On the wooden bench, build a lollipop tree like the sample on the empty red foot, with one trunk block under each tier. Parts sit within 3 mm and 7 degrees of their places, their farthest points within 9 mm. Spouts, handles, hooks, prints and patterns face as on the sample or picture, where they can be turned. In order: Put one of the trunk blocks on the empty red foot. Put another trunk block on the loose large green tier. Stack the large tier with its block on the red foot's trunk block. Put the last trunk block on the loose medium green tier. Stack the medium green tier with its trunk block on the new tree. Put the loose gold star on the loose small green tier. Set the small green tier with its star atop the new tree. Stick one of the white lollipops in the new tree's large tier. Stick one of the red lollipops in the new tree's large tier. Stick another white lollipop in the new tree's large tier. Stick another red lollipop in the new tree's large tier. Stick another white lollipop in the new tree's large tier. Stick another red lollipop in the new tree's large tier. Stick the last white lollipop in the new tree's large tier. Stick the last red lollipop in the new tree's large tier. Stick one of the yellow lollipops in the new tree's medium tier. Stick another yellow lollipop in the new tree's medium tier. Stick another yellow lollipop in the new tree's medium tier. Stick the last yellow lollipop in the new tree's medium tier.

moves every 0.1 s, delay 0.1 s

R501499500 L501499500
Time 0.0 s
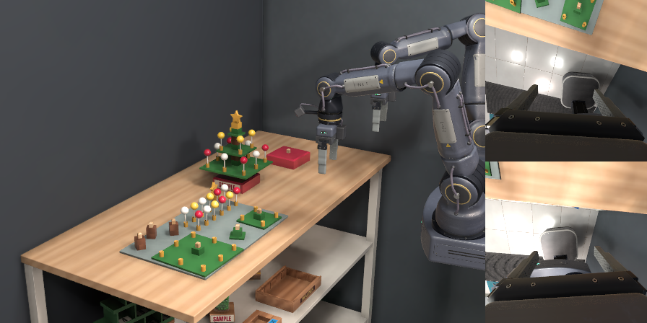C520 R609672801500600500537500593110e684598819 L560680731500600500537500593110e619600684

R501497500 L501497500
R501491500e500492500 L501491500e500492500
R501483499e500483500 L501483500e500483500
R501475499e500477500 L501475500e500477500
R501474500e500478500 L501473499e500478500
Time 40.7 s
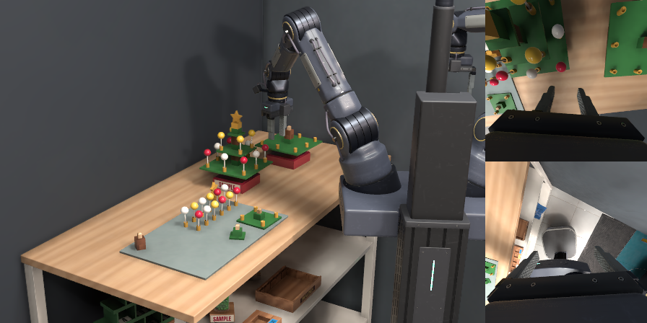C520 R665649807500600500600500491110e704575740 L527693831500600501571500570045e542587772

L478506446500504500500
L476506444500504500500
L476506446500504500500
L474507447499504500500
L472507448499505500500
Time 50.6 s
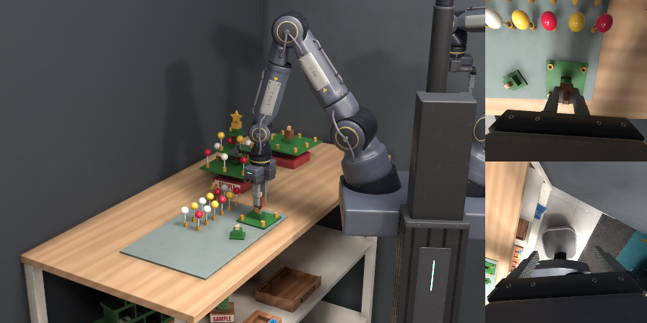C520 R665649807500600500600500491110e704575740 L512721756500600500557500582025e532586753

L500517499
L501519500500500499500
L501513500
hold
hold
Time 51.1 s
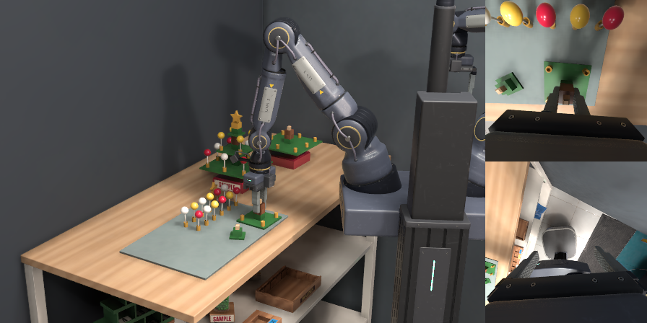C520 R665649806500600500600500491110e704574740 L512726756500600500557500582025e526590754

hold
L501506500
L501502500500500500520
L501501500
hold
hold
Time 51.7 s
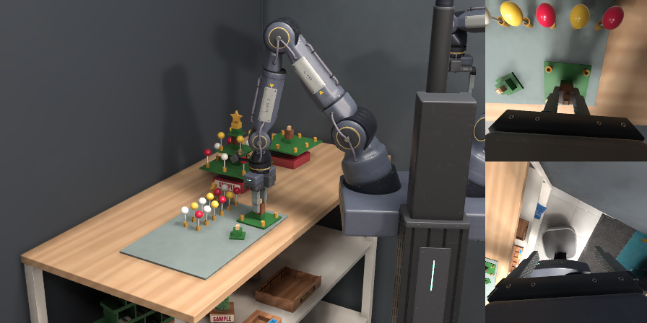C520 R665649807500600500600500491110e704575740 L512726756500600500557500582025e527590754

hold
L500499499
L500500499
L500507499
L500514500
L500514500
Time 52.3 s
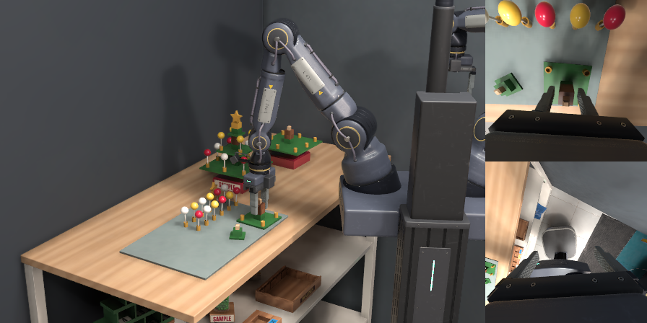C520 R665649807500600500600500491110e704575740 L512726756500600500557500582045e525591755

L501510499
hold
L501501499
hold
L500499500500500500460
L500499499500500500460
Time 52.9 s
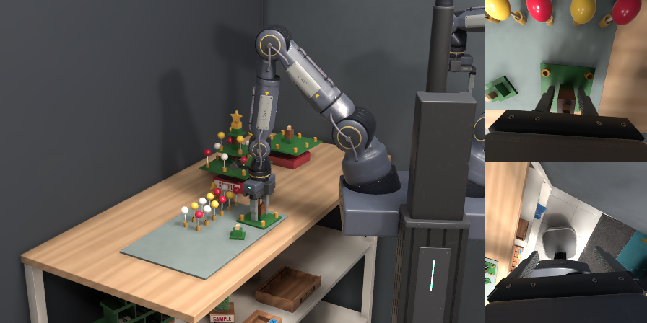C520 R665649807500600500600500491110e704575740 L512732756500600500557500582045e521595755

L501499499500500500460
L501500499
hold
hold
hold
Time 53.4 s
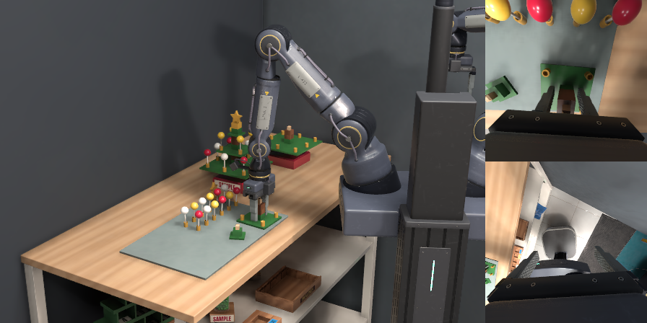C520 R665649807500600500600500491110e704575740 L512732756500600500557500582041e521595755

L501499499500500500466
hold
hold
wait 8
L501491501
L503482506
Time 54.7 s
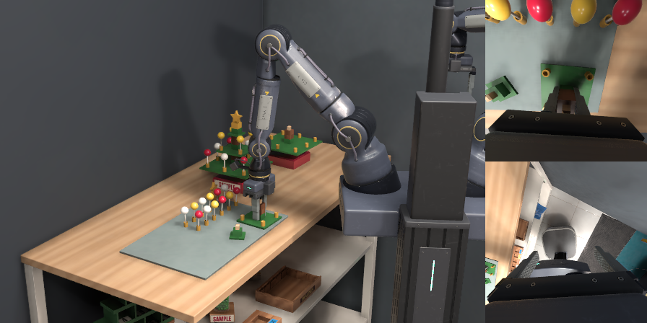C520 R665649807500600500600500491110e704575740 L512732756500600500557500582025e521595755

L510476520
L517475534
L520478543e532483519
L522481547
L523484550
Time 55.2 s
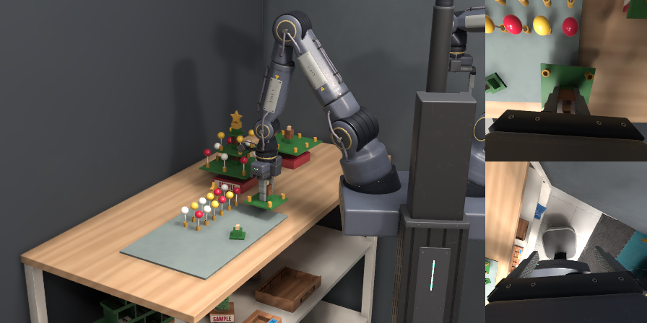C520 R665649807500600500600500491110e704575740 L518721770500600500557500582025e534587762

L524484553
L523485552
L523484554
L522485552
L522484554
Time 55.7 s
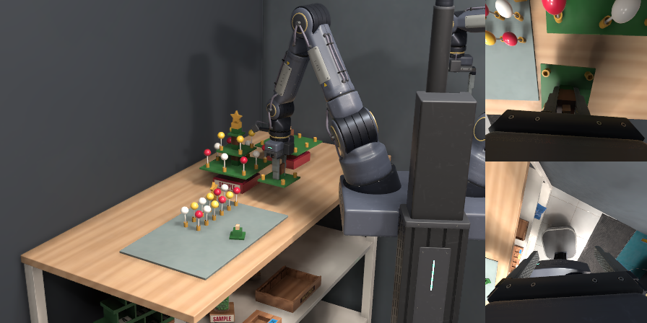C520 R665649807500600500600500491110e704575740 L530713797500600500557500582025e548583771

L521485553
L520484554
L519485553
L517484554501501500500
L516484555
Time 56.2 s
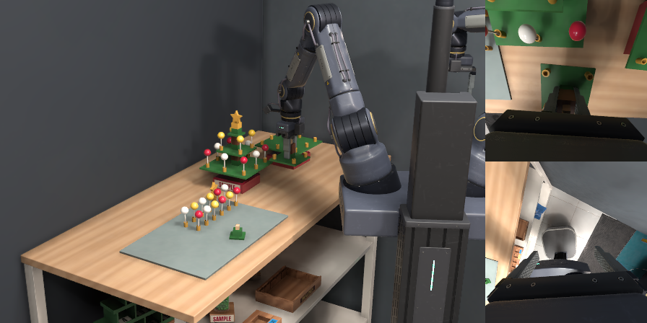C520 R665649807500600500600500491110e704575740 L540705825500600500557500582025e558584780

L514485554
L512485555
L510485555
L507484556
L504485556
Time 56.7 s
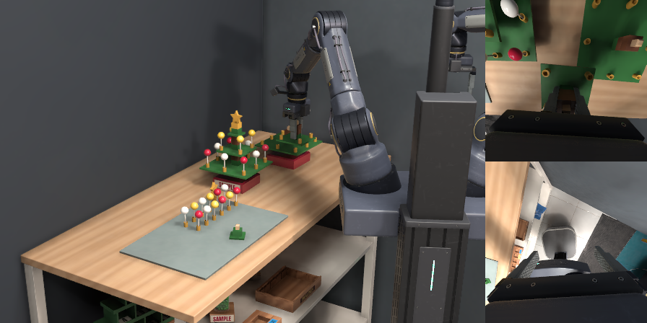C520 R665649807500600500600500491110e704575740 L547698853500600500558500582025e564591792

L498485555
L492486555
L489491553
L489497550
L492504535
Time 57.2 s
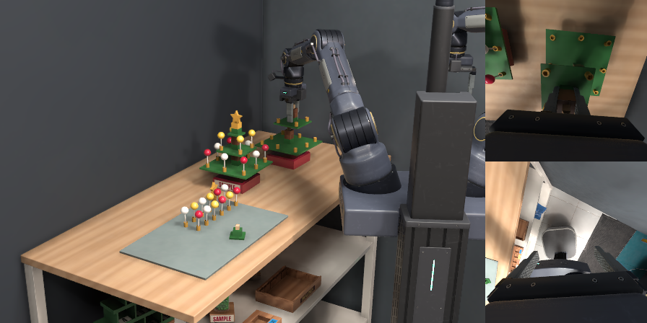C520 R665649807500600500600500491110e704575740 L545692881500600499558501582025e565608808

L495509519
L498507507
hold
hold
hold
hold
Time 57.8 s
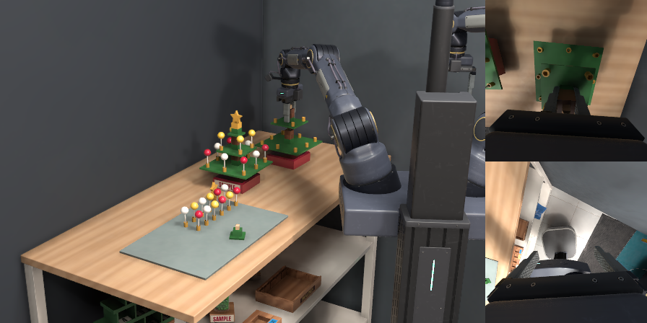C520 R665649807500600500600500491110e704575740 L543695889500600500558500582025e563621815

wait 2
L500504499
L500508499500501500500
L500513498
L500513498
L500516498499500500500
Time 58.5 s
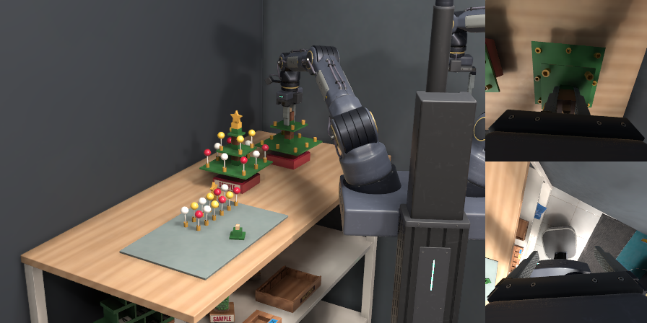C520 R665649807500600500600500491110e704575740 L543699889500600500558500581025e563622815

L501519499
L501515499
hold
L500511498
hold
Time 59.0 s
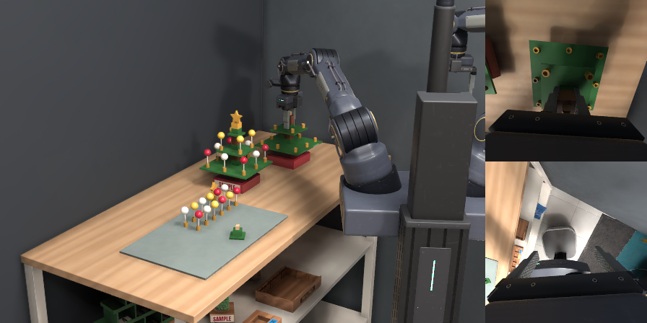C520 R665649806500600500600500491110e704575740 L543702889500600500558500581026e563624816

hold
L500506498
L500502499500500500519
L500501499
hold
hold
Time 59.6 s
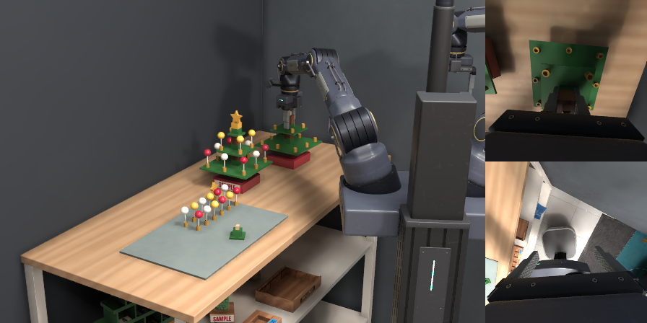C520 R665649807500600500600500491110e704575740 L543702889500600499558501581025e563624816

hold
hold
L501496498
L501489499
L500478498
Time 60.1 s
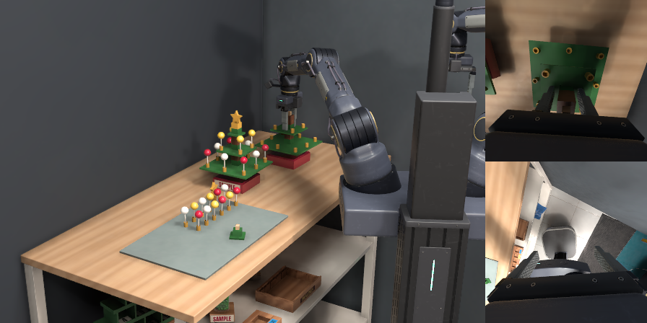C520 R665649807500600500600500491110e704575740 L543702889500600500558500581044e563624816

L499463497500502500500
L498450493500505500488
L495445485500509500500
L491450474500512500500
L486466462500514500500
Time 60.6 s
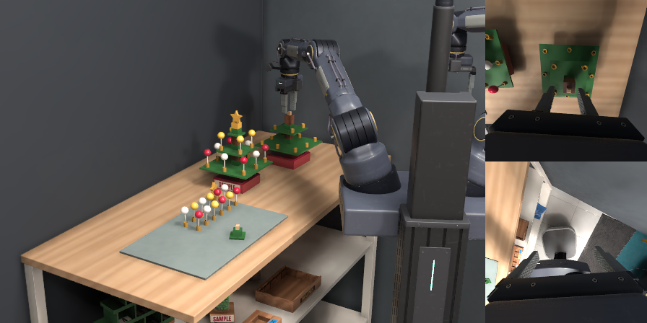C520 R665649807500600500600500491110e704575740 L542683887500600500564500577040e563614811

L482482452500516500500
L479495444500517500500
L478502444500517500500
L477506444499516500500
L476506445499516500500
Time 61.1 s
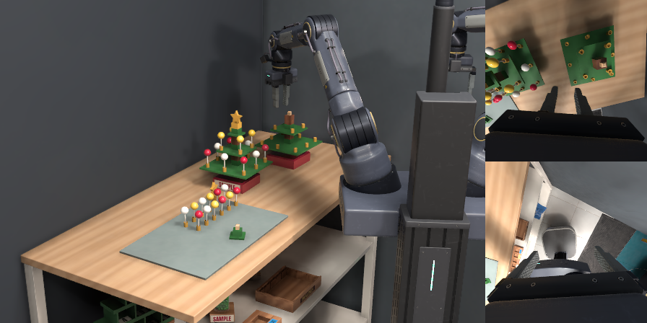C520 R665649807500600500600500491110e704575740 L532674863500600501583500556032e557593792

L475506444499517500500
L475505445500517500500
L474505446500516500500
L472505447500516500500
L469506447499517500500
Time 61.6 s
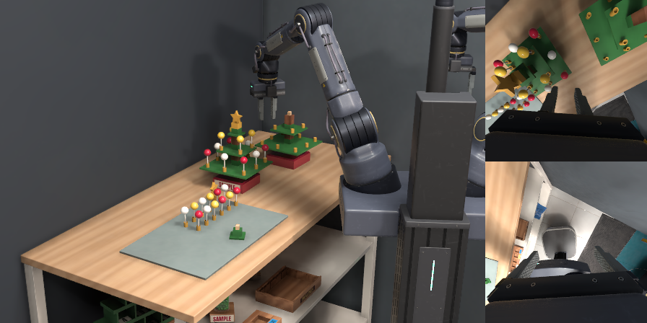C520 R665649807500600500600500491110e704575740 L519678836500600501595500530032e550583773

L467506449499517500500
L464505453500517500500
L461505454500517500500
L456506459500517501500
L453509465500517501500
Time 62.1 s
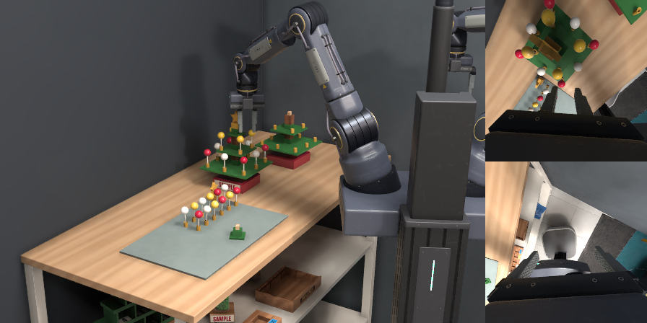C520 R665649807500600500600500491110e704575740 L501681811500600500600500500032e545581761

L455519474500517500500
L459531479500517500500
L468544485500517500500
L479551489500516501500
L489552494500512501500
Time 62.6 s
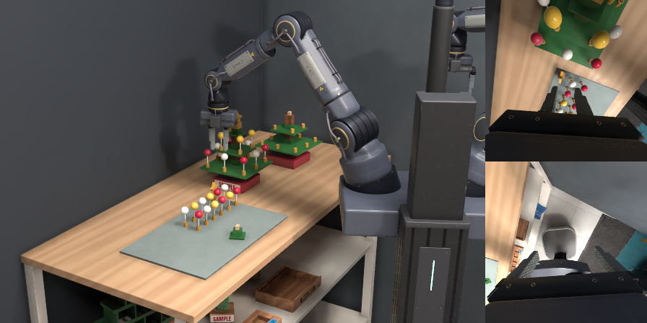C520 R665649807500600500600500491110e704575740 L480691799500600500596500474032e534589767

L495550495500508501500e480526518
L498536498500504501500
L500523498
L501510499
hold
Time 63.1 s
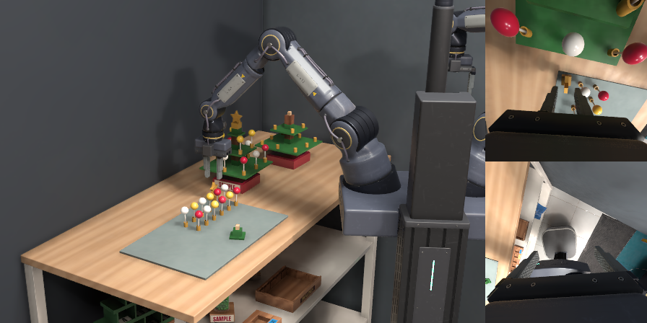C520 R665649807500600500600500491110e704575740 L475716796500600500591500459032e525600774

hold
hold
hold
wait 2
L501513499
L500528499
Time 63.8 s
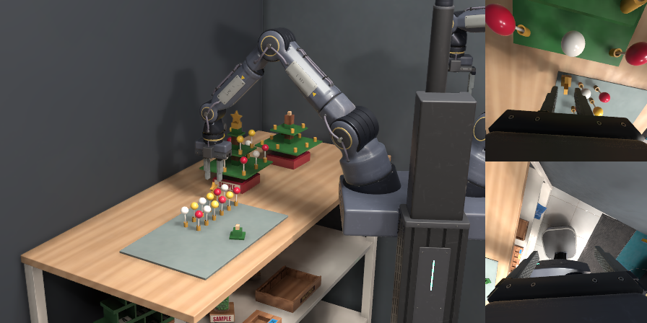C520 R665649807500600500600500491110e704575740 L475717796500600500591500459032e525601774

L500537499
L501533499
L501524499501500500500
L501512499
hold
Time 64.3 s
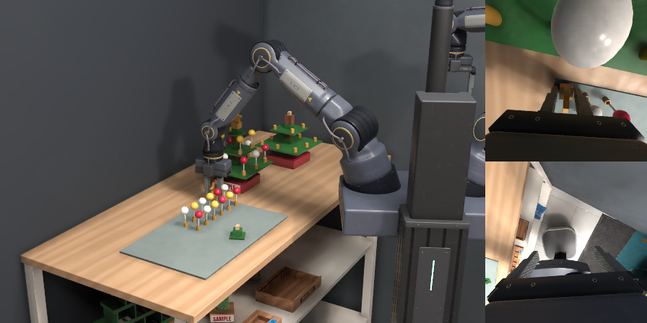C520 R665649807500600500600500491110e704575740 L475732796500600500591500459032e519610778

hold
hold
L500499499500500500467
hold
hold
hold
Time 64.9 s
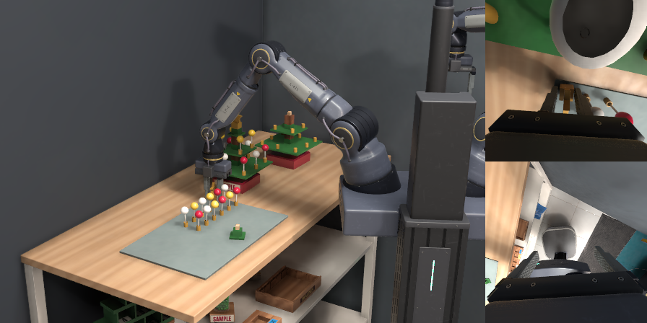C520 R665649807500600500600500491110e704575740 L475733796500600500591500459031e518611778

hold
hold
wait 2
L501490499500499500500
L501478498
L502461496500498500500
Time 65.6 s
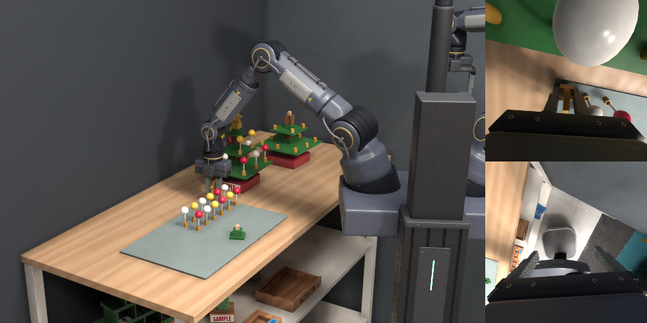C520 R665649807500600500600500491110e704575740 L475731796500600500591500460025e518610778

L504451490500496500500
L507448479500494500500
L510456468500493500500
L513473457500493500500
L515490449500493499500
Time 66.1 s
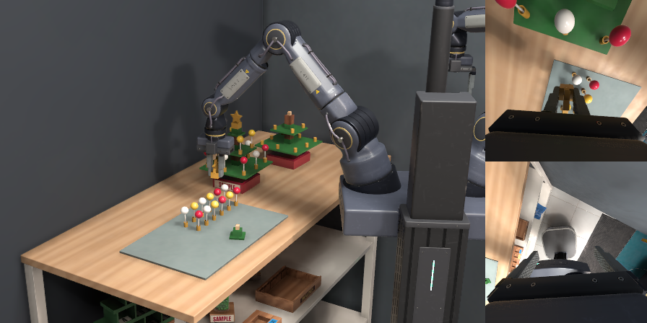C520 R665649807500600500600500491110e704575740 L478708787499600500595501468025e528594768

L516502444500494499500
L517507442500494500500
L518509441500493501500
L518508443500493500500
L517508442500493500500
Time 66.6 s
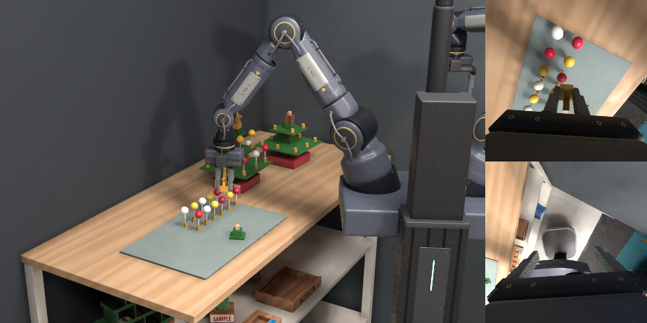C520 R665649807500600500600500491110e704575740 L486711758500600501598501479025e531588756

L517508442500493500500
L517508446500494500500
L515508451499496500500
L511506463499498500500
L507503477500499500500
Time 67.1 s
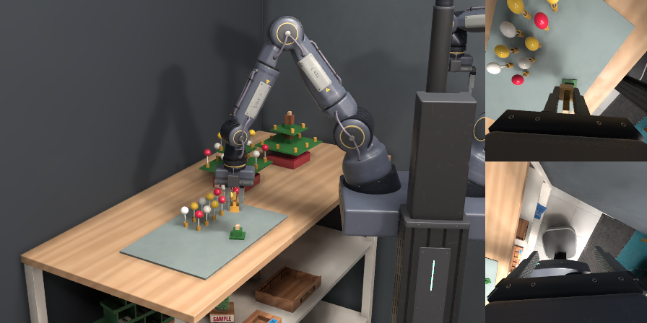C520 R665649807500600500600500491110e704575740 L493714733500600501599500488025e528587747

L504501490
L502500496
hold
hold
L501499500
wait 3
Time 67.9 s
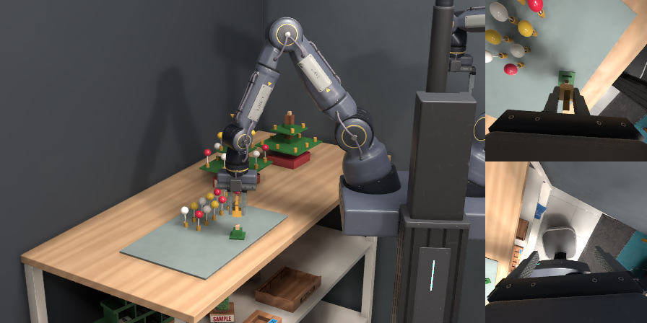C520 R665649807500600500600500491110e704575740 L495716727500600501599500489025e527588745

L501510499e491508504
L502521499e483515503
L501522500e483515500
L501516500e488510497
L501512499
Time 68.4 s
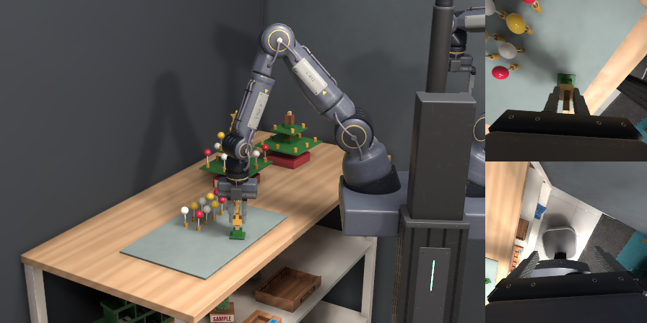C520 R665649807500600500600500491110e704575740 L495723728500600501599500489025e522592746

L501511499
L500513500
L501514500500500499500
L501511500
hold
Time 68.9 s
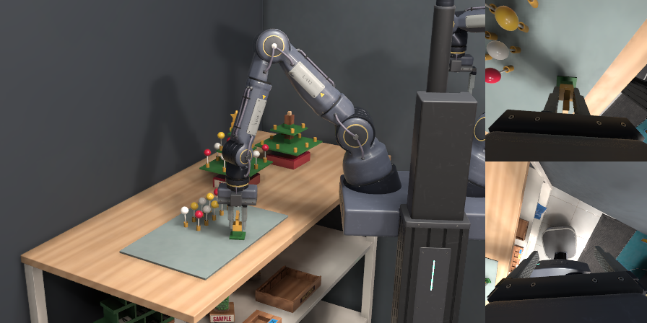C520 R665649807500600500600500491110e704575740 L495727727500600501599500489025e518596745

hold
hold
L501506500
L501502499500500500520
L501501499
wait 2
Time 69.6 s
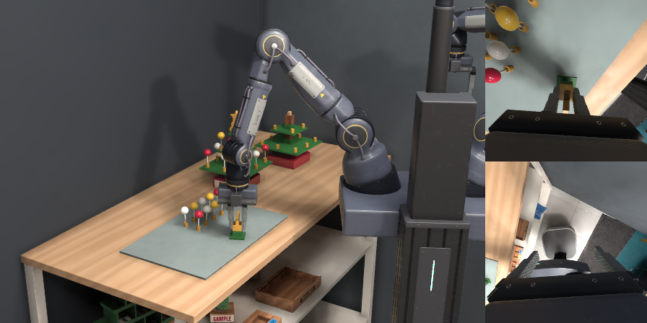C520 R665649807500600500600500491110e704575740 L495727727500600501599500489025e519596745

hold
hold
hold
L500504500
L501510501499500500500
L501511500
